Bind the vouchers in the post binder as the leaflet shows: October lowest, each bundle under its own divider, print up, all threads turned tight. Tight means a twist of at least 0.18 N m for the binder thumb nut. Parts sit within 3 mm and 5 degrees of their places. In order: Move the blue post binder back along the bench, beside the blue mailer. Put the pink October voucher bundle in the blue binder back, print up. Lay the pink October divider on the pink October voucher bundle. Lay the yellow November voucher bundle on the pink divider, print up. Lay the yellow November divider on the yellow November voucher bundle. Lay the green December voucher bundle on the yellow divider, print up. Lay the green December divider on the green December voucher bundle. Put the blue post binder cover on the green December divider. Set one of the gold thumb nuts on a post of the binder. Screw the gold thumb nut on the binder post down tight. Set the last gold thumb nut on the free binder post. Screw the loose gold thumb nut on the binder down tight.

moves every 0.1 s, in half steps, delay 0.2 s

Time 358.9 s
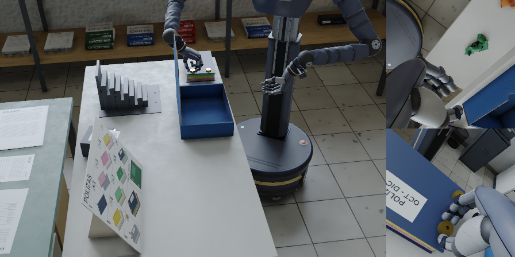C539 R499800735500600499599500513022t515526625i524562626m506563626r490540566l478539559e484728802 L580790676403521508479402502023t515472624i521434625m504434625r488433622l472431609e697751697

R498500499500508500500t501513497i499495498m500494497r500500497l501501498
R500500500500538500500t500511498
R500500500500574500500t500509498i499494498r500500497l501501497
R500500500500592500500r500500497
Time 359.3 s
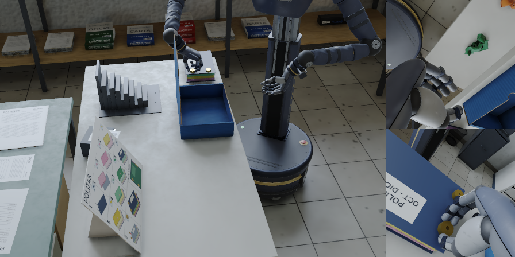C539 R499800735499600500600501509019t515528624i524562625m506563626r490540565l479539559e484728802 L580790676403521508479402502023t515472624i521434625m504434625r488433622l472431609e697751697

R500500500498594501500t501510497r500500497l500500498e512452565
R500500500498596501500t502511497m500493497r500500497l500500498
R498500501500596500500t503513497i498494498m500492497r500500497l500500498
R500500500500592500500t503513497i498493498l500501498e526478551
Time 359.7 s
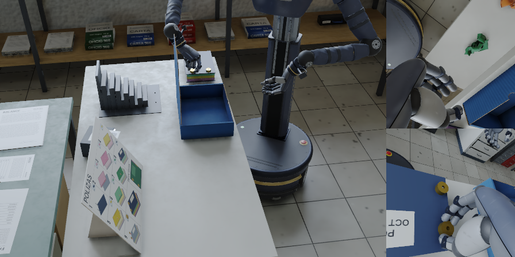C539 R499800735499600500587501450019t514528624i524561625m506563626r490540561l479540556e486719814 L580790677403521508479402502023t515472624i521434625m504434625r488433622l472431609e697751697

R500500500498588501500m500491496r500501498l500501498e568534565
R500500500498588501500l500501498e610582571
R501500502501590502500r500501498l500501498
R501500502501592502500e664624531
